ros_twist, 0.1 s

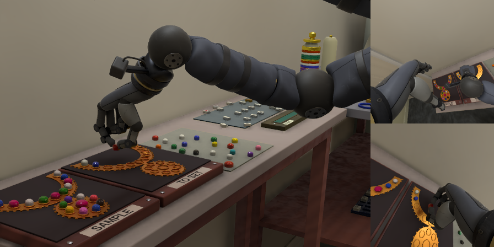R 684 -89 47, 0 0 -100, 94 -34 0, 2, tips 18 33 107, 19 57 108, 7 44 67, -10 42 60, -22 40 55. L 611 11 365, 0 0 -100, -100 0 0, 96, tips 15 12 123, 21 -106 124, 4 -106 125, -13 -107 122, -28 -104 102. Camera 264 829 360, 29 -92 -25, -95 -31 4

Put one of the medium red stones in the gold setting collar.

right_twist: {linear: {x: 0.003, y: 0.076, z: -0.043}, angular: {x: 0.00, y: -0.01, z: -0.19}}
right_gripper: {position: 0.000}
right_thumb: {thumb_x: 0.000, thumb_y: 0.000, thumb_z: 0.000}
right_index: {index_x: 0.000, index_y: 0.000, index_z: 0.000}
right_middle: {middle_x: 0.000, middle_y: 0.000, middle_z: 0.000}
right_ring: {ring_x: 0.000, ring_y: 0.000, ring_z: 0.000}
right_little: {little_x: 0.000, little_y: 0.000, little_z: 0.000}
left_twist: {linear: {x: 0.000, y: 0.000, z: 0.000}, angular: {x: 0.00, y: 0.00, z: 0.00}}
left_gripper: {position: 0.096}
left_thumb: {thumb_x: 0.000, thumb_y: 0.000, thumb_z: 0.000}
left_index: {index_x: 0.000, index_y: 0.000, index_z: 0.000}
left_middle: {middle_x: 0.000, middle_y: 0.000, middle_z: 0.000}
left_ring: {ring_x: 0.000, ring_y: 0.000, ring_z: 0.000}
left_little: {little_x: 0.000, little_y: 0.000, little_z: 0.000}
